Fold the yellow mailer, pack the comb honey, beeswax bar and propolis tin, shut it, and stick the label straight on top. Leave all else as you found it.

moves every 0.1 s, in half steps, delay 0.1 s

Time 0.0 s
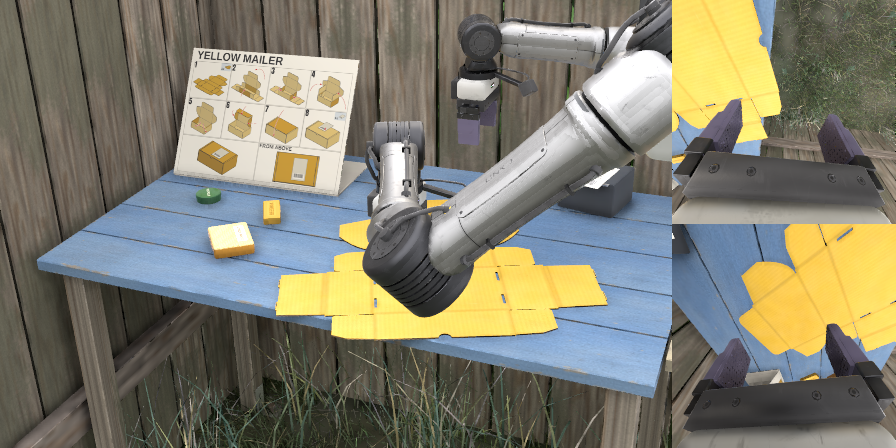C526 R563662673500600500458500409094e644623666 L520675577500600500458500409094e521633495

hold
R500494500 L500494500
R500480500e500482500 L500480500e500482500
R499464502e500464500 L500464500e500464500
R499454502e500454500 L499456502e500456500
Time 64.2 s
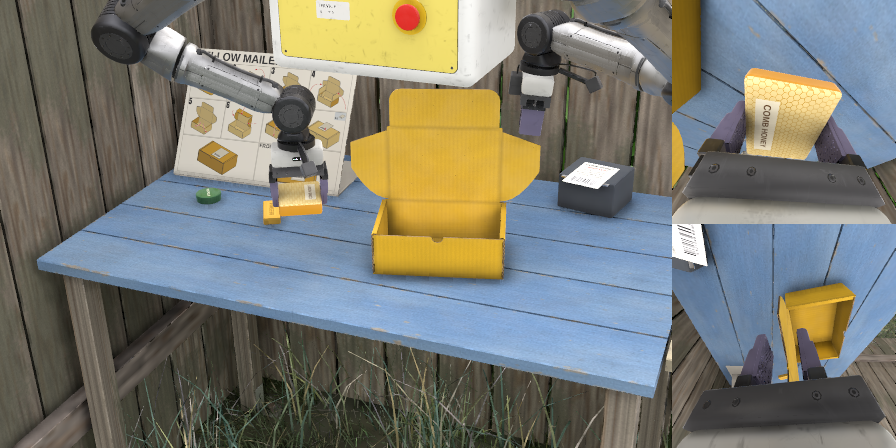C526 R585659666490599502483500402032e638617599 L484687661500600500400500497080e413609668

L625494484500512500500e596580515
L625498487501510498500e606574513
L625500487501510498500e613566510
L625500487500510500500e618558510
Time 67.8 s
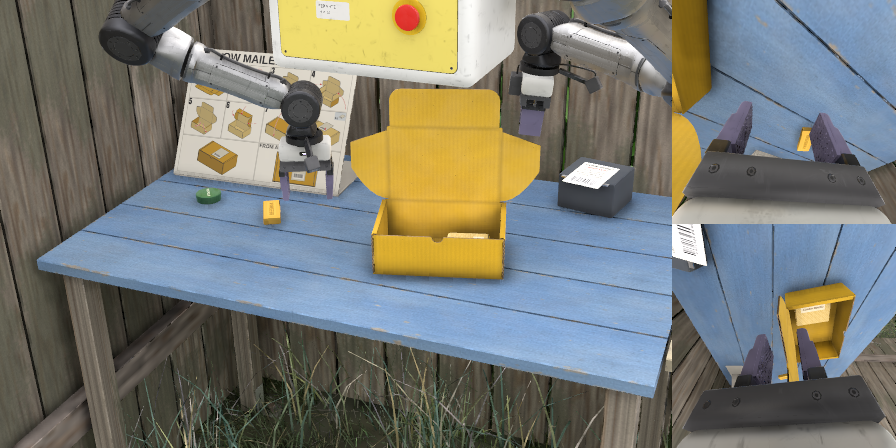C526 R585659666490599502483500402032e638617599 L478690674500600500400500501072e408600669

L441526608500492500500
L442524609500492500497
L442526606500492500500
R500500500 L445524599500492500500
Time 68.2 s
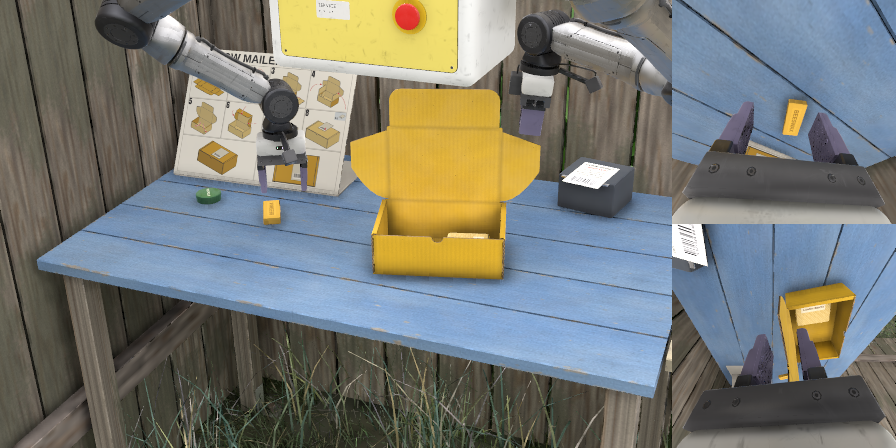C526 R585659666490599502483500402032e638617599 L466695697500600500400500495069e408597672

L466514562
L490504520502498501500
hold
hold
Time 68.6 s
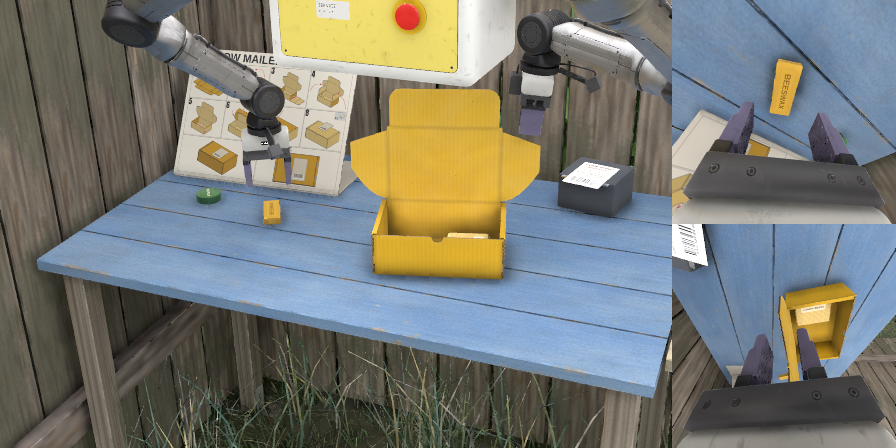C526 R585659666490599502483500402032e638617599 L460698709500600500400500492069e410597673

L500500500
hold
L500516500500502500494
L503546500
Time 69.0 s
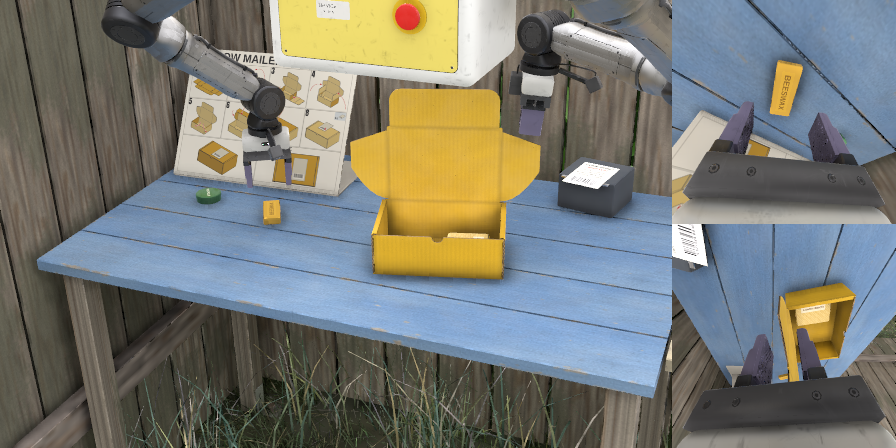C526 R585659666490599502483500402032e638617599 L460699709500600500400500493069e410598673

L506568499500504500493
L506574499
L500558500500500500482
L498536499500500500500
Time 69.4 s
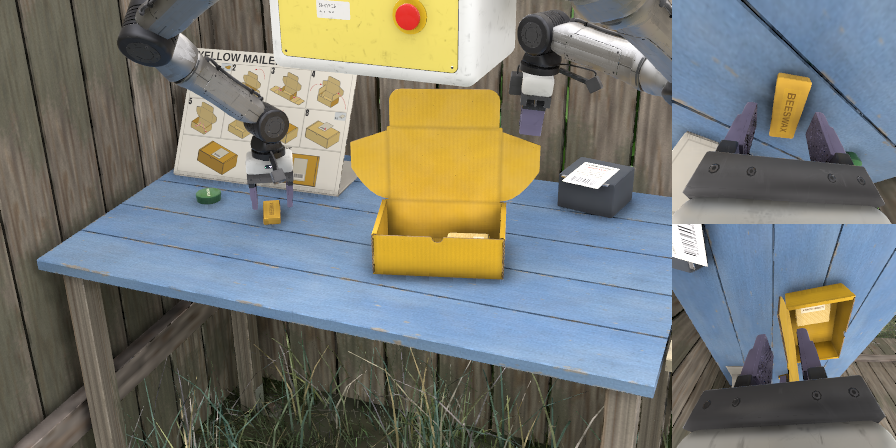C526 R586659666490599502483500402032e638617599 L461712708500600500400500494058e416606673

L499516502
hold
L500500500
L500500500500500500489
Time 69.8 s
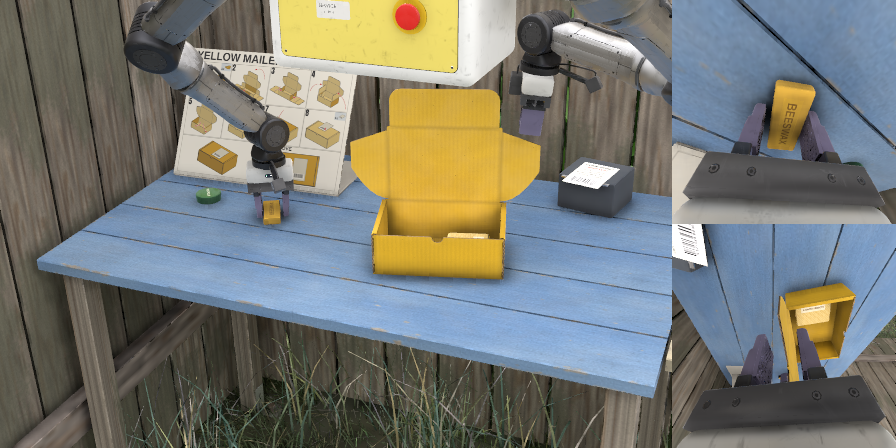C526 R585659666490599502483500402032e638617599 L460715708500600500400500494044e418609672

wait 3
L500500500500500500497
hold
hold
L500480500500500500496
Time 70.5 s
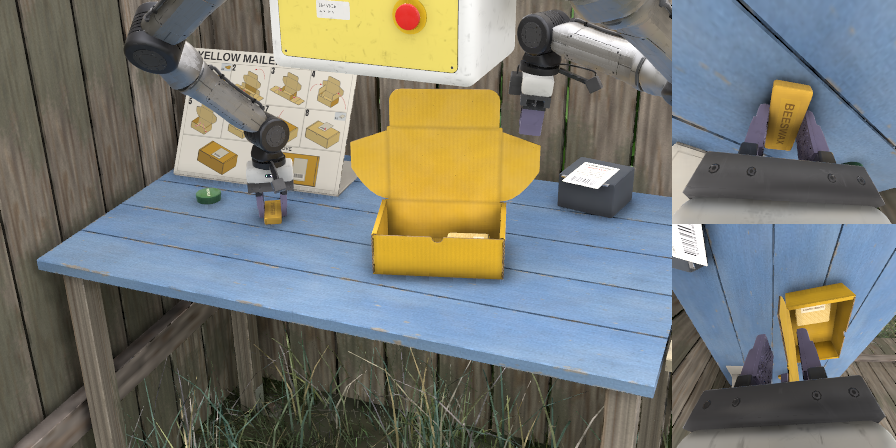C526 R585659666490599502483500402032e638617599 L460716708500600500400500494035e418609673

L500456497500502500500
L504428488500512500500e464448508
L513412470500526500500
L525426441500552500500
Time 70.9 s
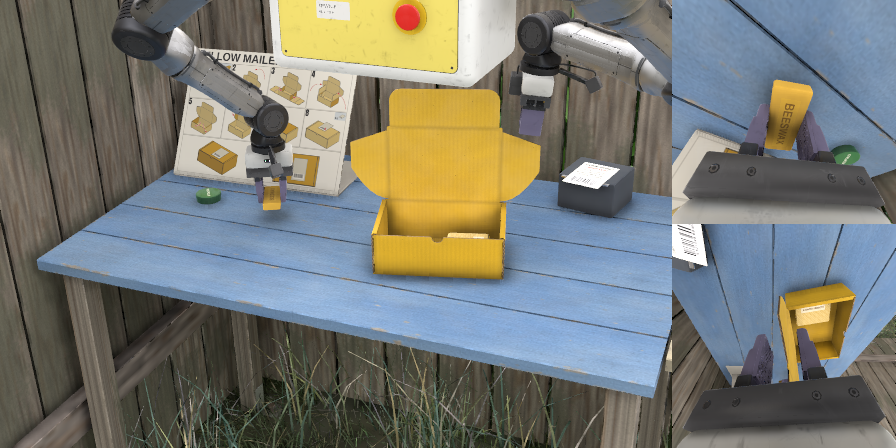C526 R585659666490599502483500402032e638617599 L461704707500600501400500501035e413603673

L537456415500574500500
L544472403498582499500
L543476404497584500500
L539474406499584502500
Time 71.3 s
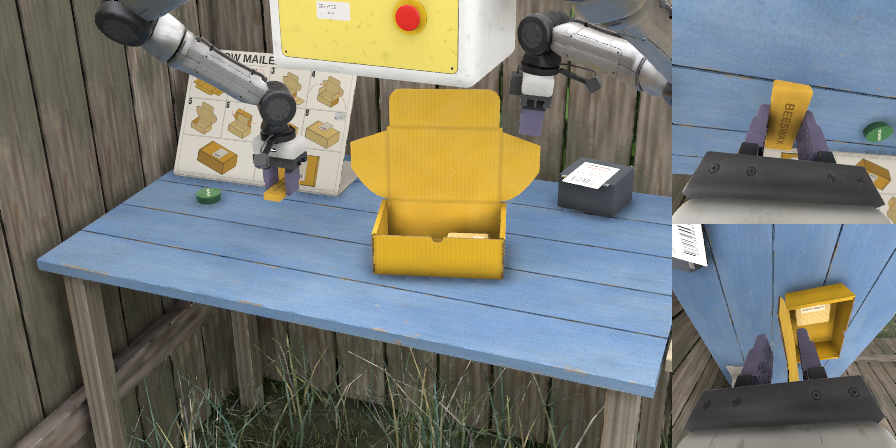C526 R586659666490599502483500402032e638617599 L470693686500600500419500559035e408596672

L541476406500584500500
L543476404500584500500
L549476409500582500500e521520509
L570480428498570499500
